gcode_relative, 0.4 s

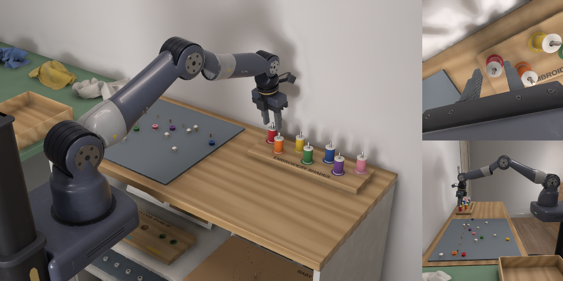R 748 -138 87, 18 -3 -98, -19 -98 0, 41. Base. Camera -700 -991 1009, 69 52 -51, 59 -80 -3

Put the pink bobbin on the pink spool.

G91 G1 X-25.4 Y69.0 Z36.4 A-0.9 B-4.3 C2.3 S31.1
